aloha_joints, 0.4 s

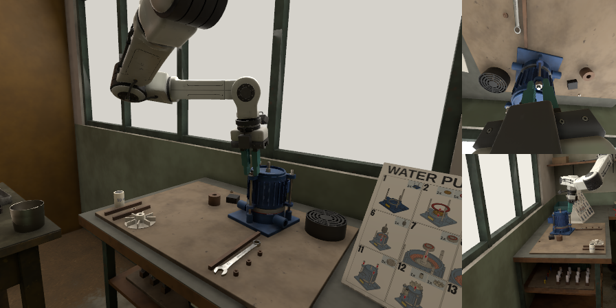R joints -98 69 109 135 -55 -85 109, 589 113 187, 17 2 -99, -51 86 -7, 18. Torso joints 567. Base. Camera 114 -444 378, 57 80 -20, 82 -58 4
[-1.707, 1.207, 1.909, 2.351, -0.955, -1.483, 1.894, 0.19, 0.567, 0.000, 0.000, 0.000]

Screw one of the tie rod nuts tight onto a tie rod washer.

[-1.825, 0.977, 1.825, 2.365, -0.868, -1.695, 1.240, 0.19, 0.567, 0.000, 0.000, 0.000]
